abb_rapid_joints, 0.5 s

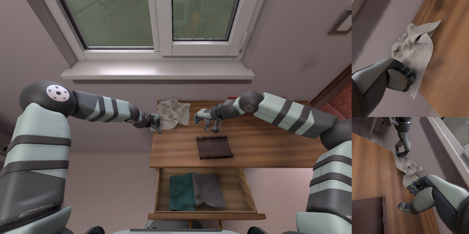R joints 97 46 81 105 49 4 -78, 522 -123 891, -1 1 -100, 70 71 0, 40, tips 12 13 104, 17 65 105, 3 66 105, -10 66 102. L joints 113 16 32 97 18 16 -30, 569 106 810, 1 0 -100, -95 30 -1, 0, tips 13 -41 98, 17 -48 103, 3 -49 103, -11 -51 102. Torso joints 691. Base. Head 0 50. Camera 131 -1 1420, 64 0 -77, 0 -100 0
T_ROB_R: MoveAbsJ [96.5,46.3,81.4,104.5,48.9,4.4,-77.6], vmax, fine, tool0;
T_ROB_R: g_MoveTo 39.6;
T_ROB_R: Set_thumb [12.4,13.2,104.3];
T_ROB_R: Set_index [17.5,65.4,105.1];
T_ROB_R: Set_middle [3.0,65.5,105.3];
T_ROB_R: Set_ring [-10.4,66.2,101.9];
T_ROB_L: MoveAbsJ [113.0,16.0,31.9,96.8,18.3,16.2,-30.5], vmax, fine, tool0;
T_ROB_L: g_MoveTo 0.0;
T_ROB_L: Set_thumb [13.3,-41.5,98.4];
T_ROB_L: Set_index [16.7,-47.7,102.6];
T_ROB_L: Set_middle [3.2,-48.8,102.6];
T_ROB_L: Set_ring [-10.7,-50.9,102.3];
Set_torso [690.9];
Set_base [0.0,0.0,0.0];
Set_head [0.1,50.0];

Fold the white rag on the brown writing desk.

T_ROB_R: MoveAbsJ [96.5,46.3,81.4,104.4,48.9,4.4,-77.6], vmax, fine, tool0;
T_ROB_R: g_MoveTo 39.9;
T_ROB_R: Set_thumb [12.6,13.2,104.3];
T_ROB_R: Set_index [17.5,65.4,105.0];
T_ROB_R: Set_middle [3.0,65.4,105.2];
T_ROB_R: Set_ring [-10.4,65.8,101.9];
T_ROB_L: MoveAbsJ [113.0,15.9,31.9,96.5,18.4,15.9,-30.4], vmax, fine, tool0;
T_ROB_L: Set_thumb [15.8,-55.6,91.9];
T_ROB_L: Set_index [16.4,-37.7,99.4];
T_ROB_L: Set_middle [3.3,-43.7,101.4];
T_ROB_L: Set_ring [-10.4,-47.6,102.3];
Set_base [-0.1,-0.1,0.0];
Set_head [0.3,50.1];
